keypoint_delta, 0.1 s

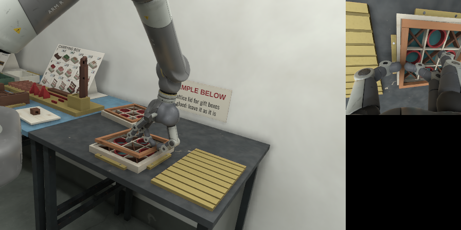R -14 396 835, -11 99 7, -84 -13 53, 6, tips 0 -17 158, 30 96 176, 0 12 161, -30 95 176. Camera 447, 4 31 95, 99 -11 0

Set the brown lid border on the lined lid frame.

R495505495502498511512500504t500505497i500500500m500490494r500501500
